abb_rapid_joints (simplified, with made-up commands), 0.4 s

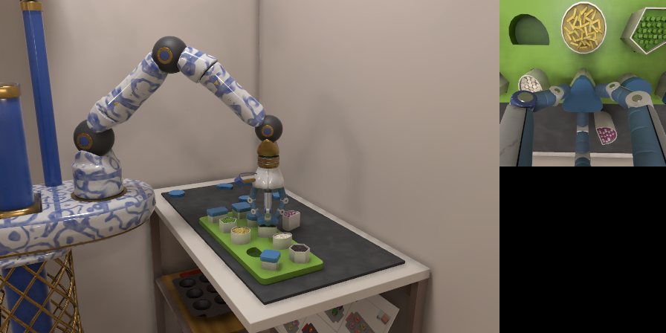R joints 37 40 2 92 -2 48 -96, 469 -303 83, -1 -1 -100, 48 88 -1, 37, tips 0 -27 146, 23 13 146, -23 13 146. Torso joints 581. Base. Camera -75 -1296 542, 43 86 -27, 90 -44 0
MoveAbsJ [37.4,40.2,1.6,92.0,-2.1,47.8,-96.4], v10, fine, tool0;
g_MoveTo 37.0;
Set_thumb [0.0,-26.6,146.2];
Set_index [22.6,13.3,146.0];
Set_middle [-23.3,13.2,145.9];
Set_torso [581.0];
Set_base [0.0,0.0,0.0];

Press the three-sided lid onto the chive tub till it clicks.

MoveAbsJ [37.4,41.6,1.6,92.4,-2.2,45.9,-96.2], v40, fine, tool0;
g_MoveTo 22.5;
Set_thumb [0.0,-9.7,139.4];
Set_index [2.6,2.1,136.8];
Set_middle [-2.4,0.2,134.9];
Set_base [0.0,0.1,0.0];
